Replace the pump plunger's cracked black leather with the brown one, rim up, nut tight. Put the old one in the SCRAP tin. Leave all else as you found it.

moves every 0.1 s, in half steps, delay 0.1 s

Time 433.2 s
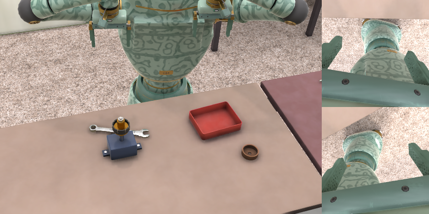C545 R466738563500600500400500491110e399711573 L553736577500600501400500492110e621705575

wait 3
Re498498502 Le502498502
Re498494504 Le502496502
R500500502e498492504 Le502496502
Re497492506 Le502492502
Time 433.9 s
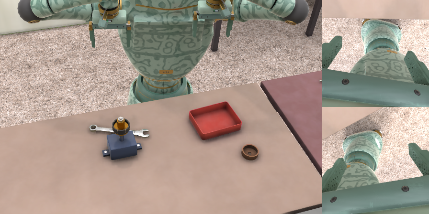C545 R466738563500600501400500491110e398710573 L553736577500600501400500492110e621705575

Re497490506 L500502500e503492506
Re497488508 Le505490507
Re495486508 Le505488507
R500500502e495484509 Le505486509
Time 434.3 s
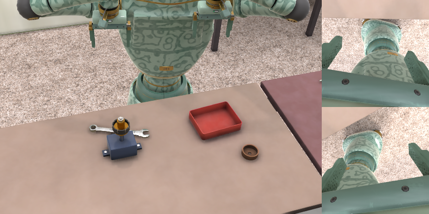C545 R466738563500600501400500491110e398708574 L553736577500600501400500492110e622703576

Re495484509 Le505486509
Re495482509 Le503488510
Re495480511 L500500498e505484511
Re495482509 Le505484509
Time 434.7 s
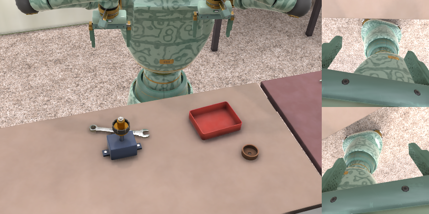C545 R466738563500600501400500491110e397704576 L553736577500600501400500492110e623700578

Re497480510 Le505484511
R500500502e497480510 Le503484510
Re497478510 Le505480513
Re497476512 Le503478512
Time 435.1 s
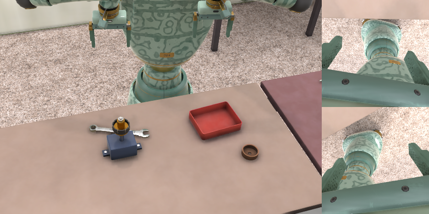C545 R466739563500600501400500491110e396700578 L553736577500600501400500492110e624696580

R500498502e497476512 Le503482510
Re499476510 Le503482510
Re499478510 L502498500e501482510
R500498502e499476510 Le503478512
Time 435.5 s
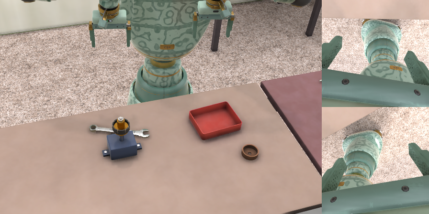C545 R466739563500600501400500491110e396695581 L552736577500600501400500492110e624692583

Re499474510 Le501476512
Re499474510 L500500500e501478510
Re499476508 Le499482508
Re499480506 Le499484508
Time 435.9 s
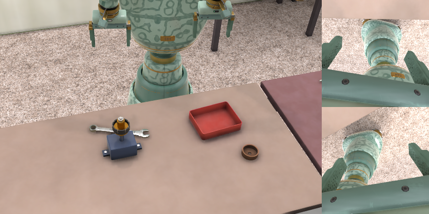C545 R466739563500600501400500492110e395690583 L553736577500600501400500492110e625687585

R502498502e501482506 Le499482508
Re501476506 Le501478510
R500498502e501474508 L500498500e499478508
Re501476508 Le499482508
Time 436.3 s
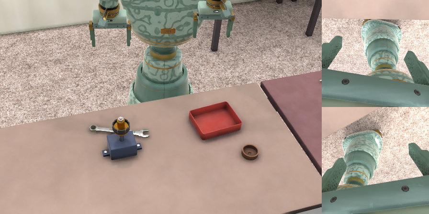C545 R466738564500600500400500492110e396685584 L553736577499600501400499492110e625683587

Re501476506 L500498500e497480508
R500498502e501476506 Le497480508
Re502480504 Le497484506
Re502484504 Le498486504
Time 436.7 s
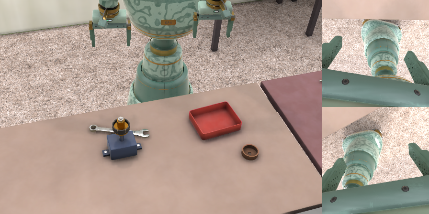C545 R466738563500600500400500492110e396680585 L552736577499600501400499492110e625679589

R500498500e502488502 L502498500e498488504
R500496500e502488502 Le500488504
Re500490502 Le498490504
Re500492502 L500496500e498494502
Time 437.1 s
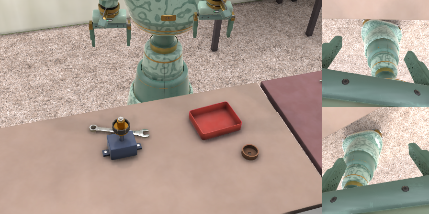C545 R466738563500600500400500492110e396677586 L553736577499600501400499492110e625677590

Re500494502 Le498496500
Re500496502 Le498498500
hold
hold
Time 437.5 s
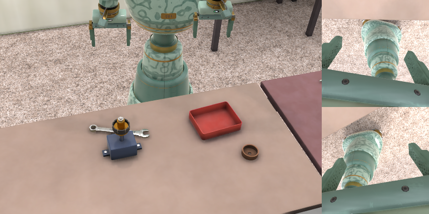C545 R466738563500600500400500492110e396675586 L553736577499600501400499492110e625676590

hold
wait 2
B502499499
B506497498
L500500500500500498500 B510494497
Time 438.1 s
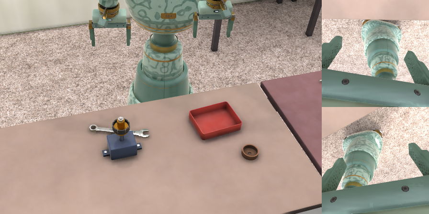C545 R465738563500600500400500492110e396675586 L552736577499600501400499492110e625676590

L498500498 B514492495
B517490494
B520488493
B523486492
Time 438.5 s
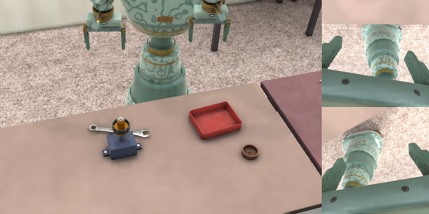C545 R461738557500600500400500493110e393675582 L548736569500600501400500494110e620675582

B525485491
B527485491
B528484490
B529483490
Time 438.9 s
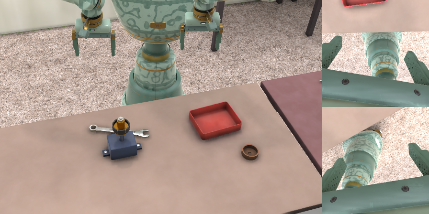C545 R452738547500600500400500496110e385675574 L540736557500600501400500496110e613675568

B529483490
B529483490
B527484491
B526485491
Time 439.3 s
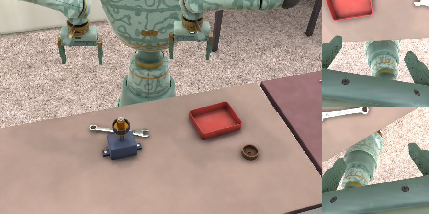C545 R443738536500600500400500499110e377675565 L531736543500600501400500499110e604675552

B524486492
B521488493
B518489494
B515491494
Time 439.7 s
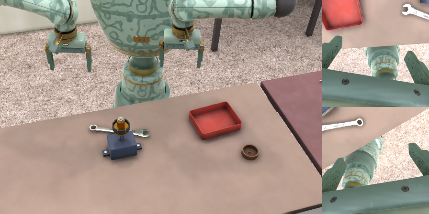C545 R435738527500600500400500501110e369675557 L523736532500600501400500502110e596675539

B512493496
B508496497
B504498499
hold
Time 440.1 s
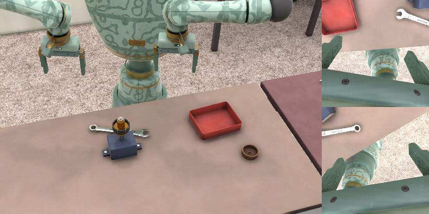C545 R431738523500600500400500502110e365675553 L519736527500600501400500503110e592675533

hold
hold
hold
R516506490500508500460 L508510486500496500460
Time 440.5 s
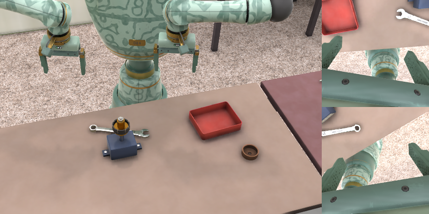C545 R432738523500600500400500502110e365675553 L520736528500600501400500503110e592675532

R532512480500516500460 L516520472500490500460
R552520468500524500460 L528534456500484500460
R564524458500532500480 L534544444498480500476
R570526454500536500500 L536548438498476500500
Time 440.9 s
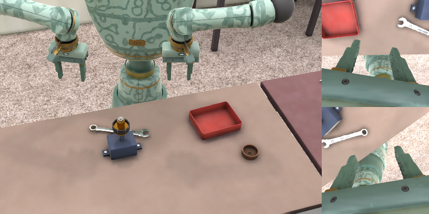C545 R440741518500600501401500516051e371678547 L524741520500600501400500494046e594677534

R570528456498536500500 L536550436498476502500
R572528456498536500500 L536548436498478502500
R572526454498536500500 L536544442498480500500
R572528454498536498500 L528534454498484500500
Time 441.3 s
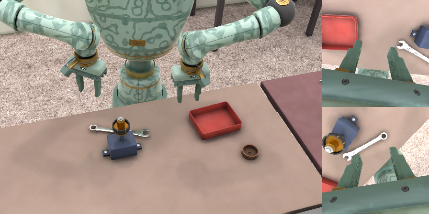C545 R455747509499600501409499542050e385683535 L531752507500600501403500477046e597682536

R570528454498534498500 L518522468498488500500
R568528456498534500500 L508510484
R566524458498534500500
R552520468498528500500
